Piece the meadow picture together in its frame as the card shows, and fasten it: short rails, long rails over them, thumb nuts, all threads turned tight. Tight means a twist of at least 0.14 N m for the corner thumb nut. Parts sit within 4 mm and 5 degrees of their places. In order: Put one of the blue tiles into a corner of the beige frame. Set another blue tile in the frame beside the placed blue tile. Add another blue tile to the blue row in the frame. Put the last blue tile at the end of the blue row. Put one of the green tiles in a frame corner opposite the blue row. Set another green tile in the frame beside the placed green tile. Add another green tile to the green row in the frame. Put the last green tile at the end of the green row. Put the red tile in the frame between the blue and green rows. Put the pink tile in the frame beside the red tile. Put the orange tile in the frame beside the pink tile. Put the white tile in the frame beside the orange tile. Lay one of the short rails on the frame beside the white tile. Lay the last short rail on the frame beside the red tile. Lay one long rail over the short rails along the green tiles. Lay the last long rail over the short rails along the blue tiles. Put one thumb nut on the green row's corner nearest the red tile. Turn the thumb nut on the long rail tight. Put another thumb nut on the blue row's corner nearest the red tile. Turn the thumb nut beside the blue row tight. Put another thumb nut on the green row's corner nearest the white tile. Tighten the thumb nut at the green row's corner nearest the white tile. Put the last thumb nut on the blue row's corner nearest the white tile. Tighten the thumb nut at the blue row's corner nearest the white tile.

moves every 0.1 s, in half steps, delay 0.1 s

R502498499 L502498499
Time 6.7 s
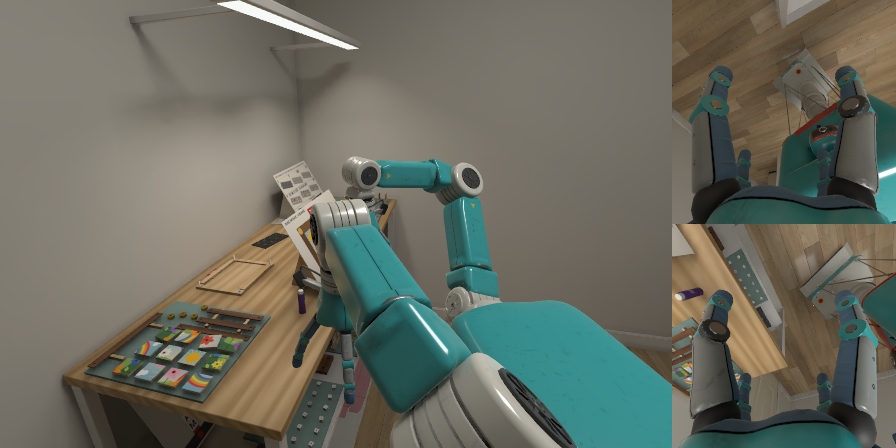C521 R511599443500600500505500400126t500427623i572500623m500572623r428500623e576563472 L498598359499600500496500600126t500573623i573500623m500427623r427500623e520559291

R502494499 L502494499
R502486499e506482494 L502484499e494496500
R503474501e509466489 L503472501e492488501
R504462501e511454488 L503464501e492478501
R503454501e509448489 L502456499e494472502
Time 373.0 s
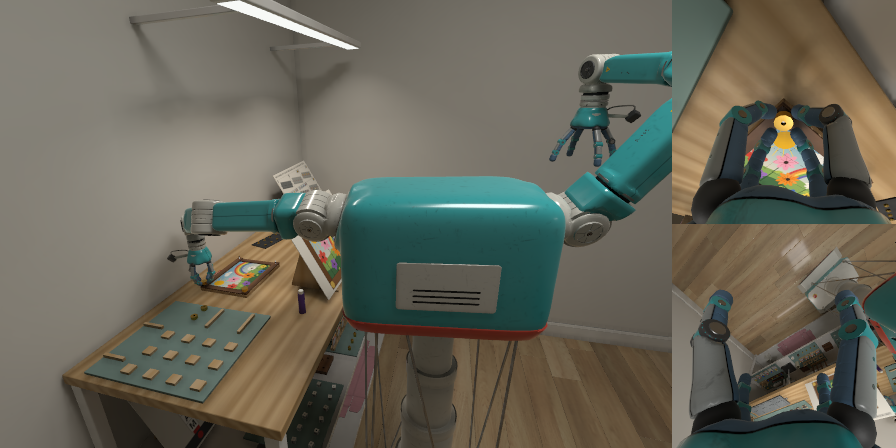C521 R660550483500600500401500515126t500427623i572500623m500572623r428500623e666507411 L375657533500600500403500525027t500520623i520500623m500480623r480500623e411579475

L499498498498384501500
L500498500501384502500
L500498500501382502500
L499498498500382500500
L500498500500384500500
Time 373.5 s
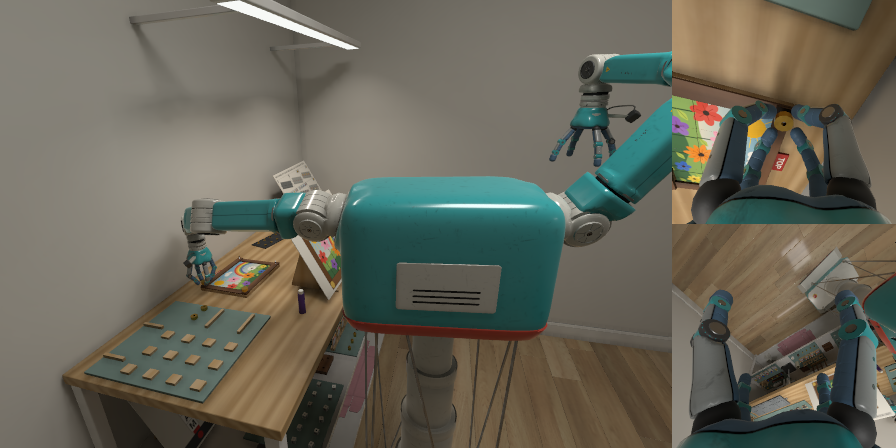C521 R660550483500600500401500515126t500427623i572500623m500572623r428500623e666507411 L375657533500600500433500426027t500520623i520500623m500480623r480500623e411578475

L502498499500386500500
L500496500500402500500
L500496500500426500500
L502498499500458500500
L500498497500484500500
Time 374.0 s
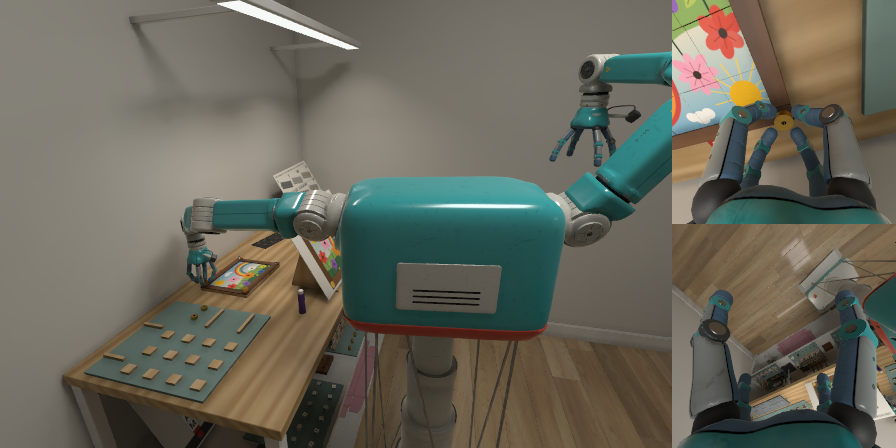C521 R660550483500600500401500515126t500427623i572500623m500572623r428500623e666507411 L375657533500600500519500402027t500520623i520500623m500480623r480500623e412578476

L499498498
L500498500
hold
hold
Lt500496500i495500500m500504500r505500500
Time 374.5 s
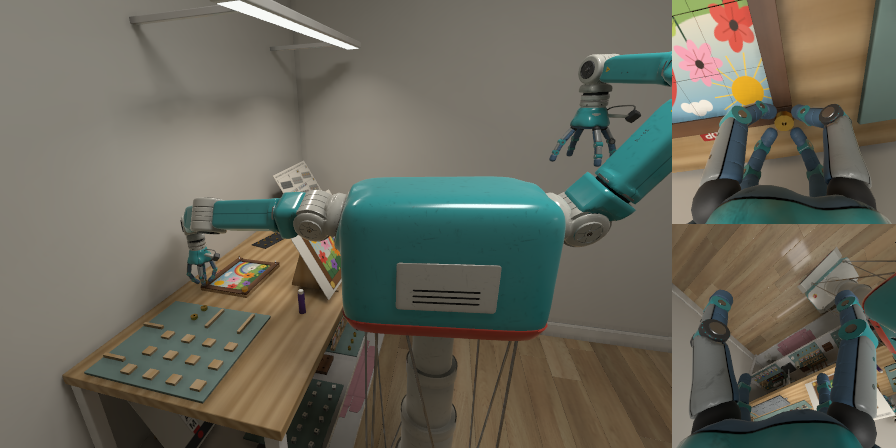C521 R660550483500600500401500515126t500427623i572500623m500572623r428500623e666507411 L375657533500600500526500404027t500520623i520500623m500480623r480500623e412578475

L499500498500504500500
L499500498500508500500t500496500m500504500
L500500500500518500500t500499500i497500499m500502499r503500499
L500498500500554500500t500496498i492500496m500506497r507500496
L500498500500594500500t500493497i488500494m500510495r511500494
L502498499500612500500t500493496i488500494m500510495r511500494
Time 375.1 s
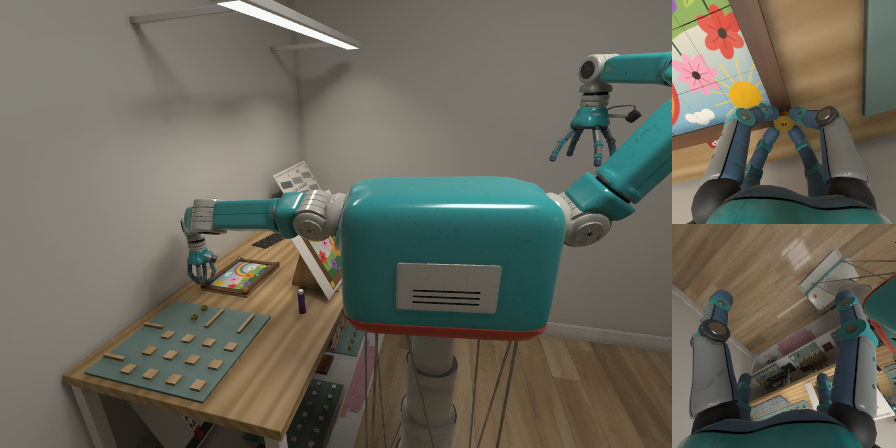C521 R660550483500600500401500515126t500427623i572500623m500572623r428500623e666507411 L375657533500600500506500400019t500517623i516500623m500484622r484500623e412578476

L500498497500616500500r510500495
L499496498500616500500
L499496498499616498500
L499498498499616498500i489500494m500509496r511500495
L500498500502616499500
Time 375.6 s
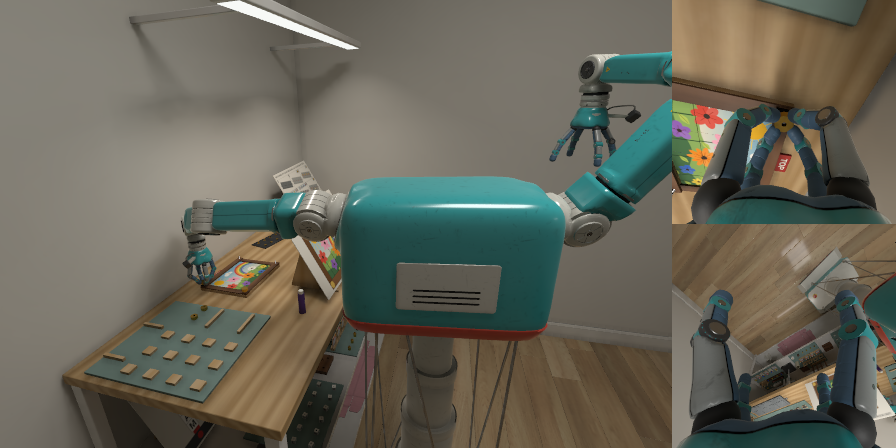C521 R660550483500600500401500515126t500427623i572500623m500572623r428500623e666507411 L375657533500600500416500446016t500515622i515500622m500485621r485500622e412579475

L500496500502614499500
L500496500500618500500
L500498500500618500500
L500496500500616500500
L500496500500616500500
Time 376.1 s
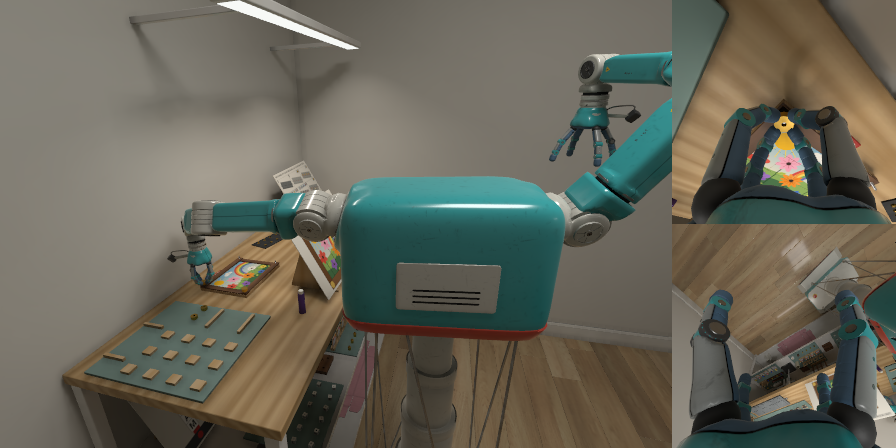C521 R660550483500600500401500515126t500427623i572500623m500572623r428500623e666507411 L375658533500600500413500549016t500515622i515500622m500486622r486500622e411580475

L500498500499616498500
L502498499499614498500
L502496499502616499500
L502496499502618499500
L500498500499616498500
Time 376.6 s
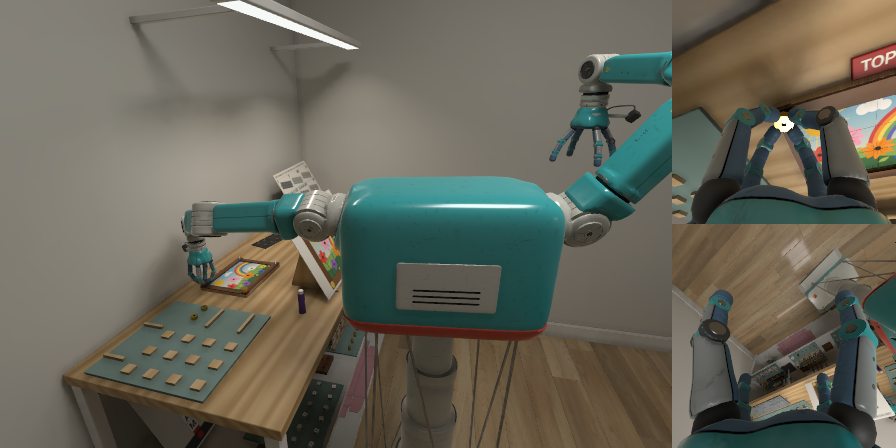C521 R660550483500600500401500515126t500427623i572500623m500572623r428500623e666507411 L375658533500600500501500600016t500515622i515500622m500486622r486500622e411580474

L500498500499616498500
L500496500500616500500
L500496497500618500500
L500496497502616499500
L500496500500616497500
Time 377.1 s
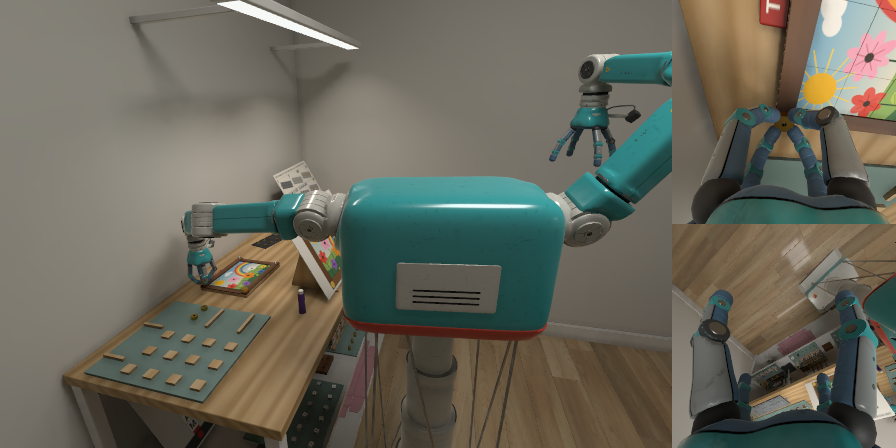C521 R660550483500600500401500515126t500427623i572500623m500572623r428500623e666507411 L375658533500600500589500546016t500515622i515500622m500486622r486500622e411581474

L500496500499616498500
L500496500500616500500
L500496500500612500500
L500496500500592500500
L500496500500568500500t500494497i489501495r511501495
